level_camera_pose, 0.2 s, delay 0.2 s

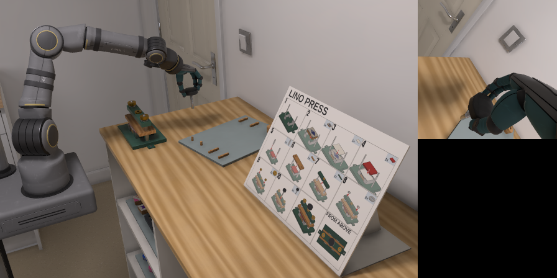R -101 545 1527, 10 99 9, 72 -14 68, 44, tips 13 11 105, 20 67 105, 6 68 105. Base. Camera 1652, -3 43 90, 100 7 0
R475636632510599509572486568044t500500500i500500500m500500500 B500500500

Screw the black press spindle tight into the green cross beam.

R441632633505599512547487587029t501512499i500495499m500494499
